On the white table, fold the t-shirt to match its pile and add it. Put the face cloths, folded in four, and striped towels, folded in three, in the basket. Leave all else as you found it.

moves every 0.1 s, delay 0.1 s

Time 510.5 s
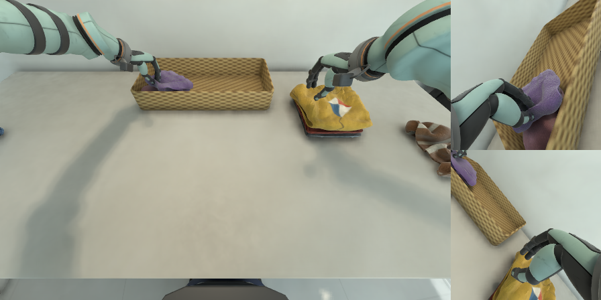C554 R553560339497598519485481597026t513520604i517559605m503559605e617541265 L439578379505599511453512413002t508467604i520455604m504449605e417513285 E500534

L498500497499500500500
L498502496498500501500
L497503495497500501500
L497503495497500501500e499508503
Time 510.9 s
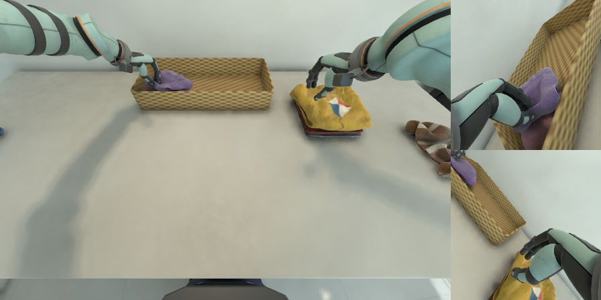C554 R553560339497598519485481597026t513520604i517559605m503559605e617541265 L439579378505600509453510412002t508467604i520455604m504449605e417513285 E500534

L496503496498500502500e499508503
L497503496498500501500e500507503
L498500496498500501500e501506503
L499500497
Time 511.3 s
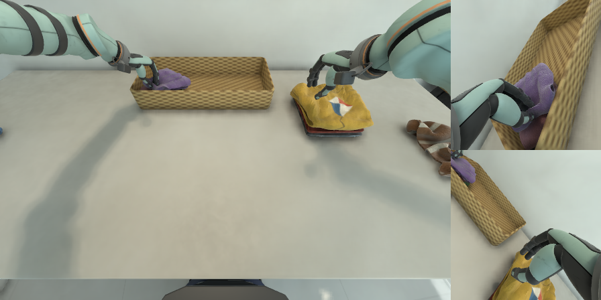C554 R553560338497598519485481597026t513520604i517559605m503559605e617541265 L437580376503600505453506412002t508467604i520455604m504450605e416513285 E500534

hold
hold
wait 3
Lt507477490i497512495m499510497
L499497499t506488495i498505498m499506498
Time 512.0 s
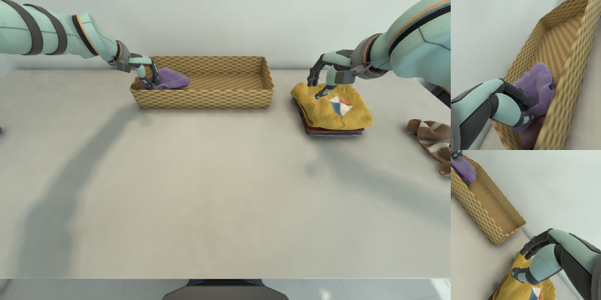C554 R553559338497598519485481597026t513520604i517559605m503559605e617541265 L437580376503600505453505412002t508467604i520455604m504450605e416513285 E500534

Lt505501500i498497501m500501500
L500497499t505504501i499496501m501500500e498507503
Lt505507501i499492501m500496500e497507502
L499497499t504504500i499495500m500498500
